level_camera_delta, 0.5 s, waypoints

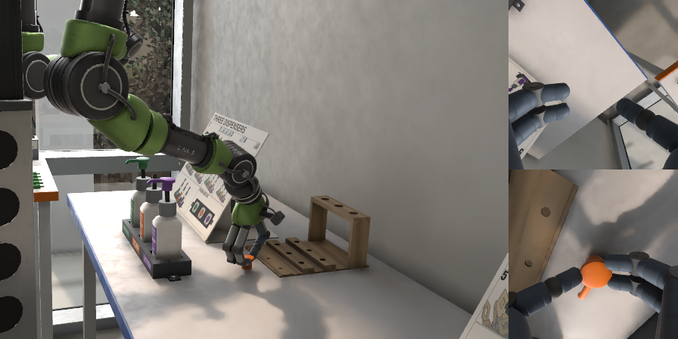R 8 447 1186, 1 100 0, -55 0 -83, 22, tips 0 -19 128, 12 19 130, -12 21 131. L -406 222 1617, 0 100 0, -90 0 43, 45, tips 0 32 130, 12 -31 131, -12 -31 131. Base. Camera 464, 1 20 98, 100 -5 0

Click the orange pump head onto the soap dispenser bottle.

R464434516498462501485t500512494i500490495m500488494 L500500500500500500499t500500500i500500499m500500499 B500500500
